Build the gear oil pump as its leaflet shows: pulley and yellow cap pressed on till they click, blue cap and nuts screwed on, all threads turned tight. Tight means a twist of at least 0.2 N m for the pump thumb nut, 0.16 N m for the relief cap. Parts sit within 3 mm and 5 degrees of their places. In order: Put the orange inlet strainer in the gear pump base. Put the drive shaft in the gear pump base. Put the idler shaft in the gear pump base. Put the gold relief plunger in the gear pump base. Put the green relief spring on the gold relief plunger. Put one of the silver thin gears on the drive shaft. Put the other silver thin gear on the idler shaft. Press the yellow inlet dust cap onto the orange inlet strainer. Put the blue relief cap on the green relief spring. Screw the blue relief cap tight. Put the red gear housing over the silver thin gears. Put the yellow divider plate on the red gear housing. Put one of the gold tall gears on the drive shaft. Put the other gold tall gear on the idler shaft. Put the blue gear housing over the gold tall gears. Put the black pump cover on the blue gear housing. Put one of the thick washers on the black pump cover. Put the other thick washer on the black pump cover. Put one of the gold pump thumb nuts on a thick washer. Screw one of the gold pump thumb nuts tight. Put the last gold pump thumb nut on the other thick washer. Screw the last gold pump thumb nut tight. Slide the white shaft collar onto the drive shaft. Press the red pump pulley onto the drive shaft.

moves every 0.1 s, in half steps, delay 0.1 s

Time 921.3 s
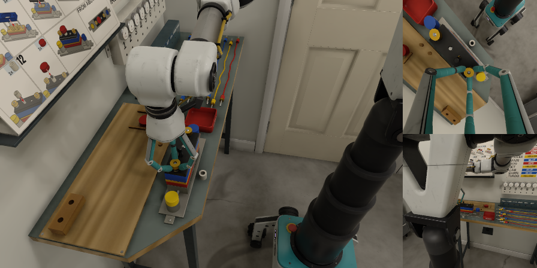C546 R480640359503599512490513401019t500482698i513507699m487507699e519562432

R504498502507626515500
R504498502507626517500
R504500500507626517500e510528494
R504498500505626516500t500516495i488488495m513486494
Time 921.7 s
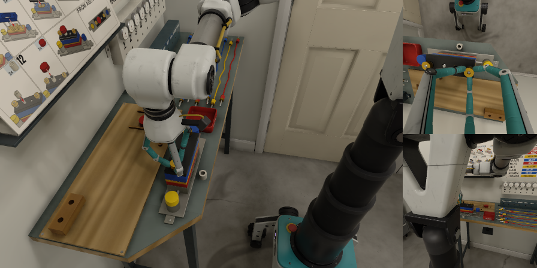C546 R479640359503599513425511435019t500482698i513507698m487507699e521567430

R506498501505626516500e507520495
R507498499505626516500e501504498
R507500499505626516500
R505500498505624516500e500504496
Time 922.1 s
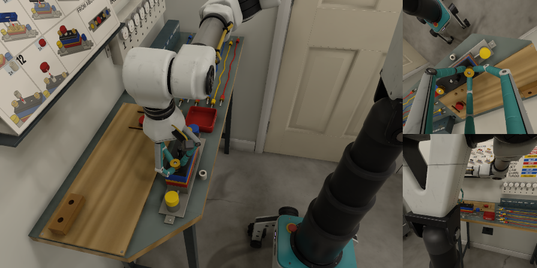C546 R479640359503599513400503504019t500483698i513507698m486507699e522569430

R505500498505624516500e499498497
R506500497505624516500
R506500497505626516500e504512493
R505500496505626516500
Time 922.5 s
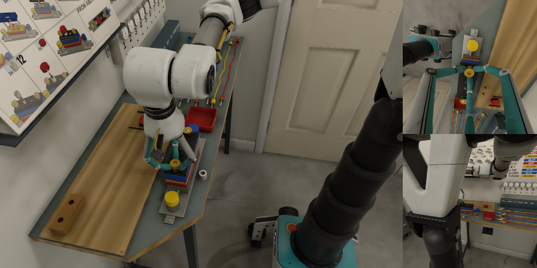C546 R479640359503599513429493570019t500483698i514507699m487507699e522570430

R505500496505626516500
R505500496505618516500
R503500495505584512500t500514496m513485493e509522491
R503500495503544506500
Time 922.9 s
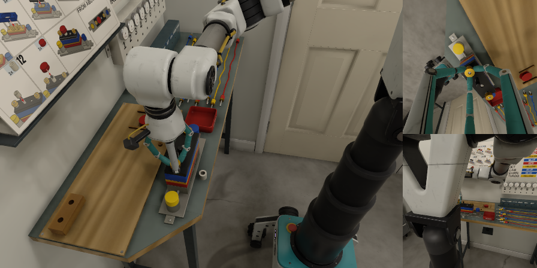C546 R480640359503599513489487599019t500483698i514508699m487508699e524576428

hold
hold
R502500496500500500500
R502498496
hold
